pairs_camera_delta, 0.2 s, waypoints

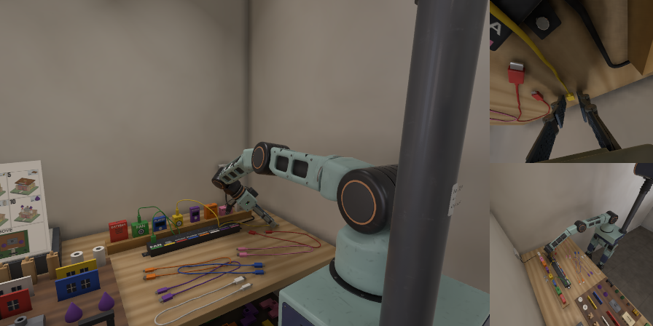R 107 244 1176, 69 66 29, -20 -22 96, 28. Camera 518, 0 -98 -22

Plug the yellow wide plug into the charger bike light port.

position x=-1 y=+2 z=+0 grip=-1
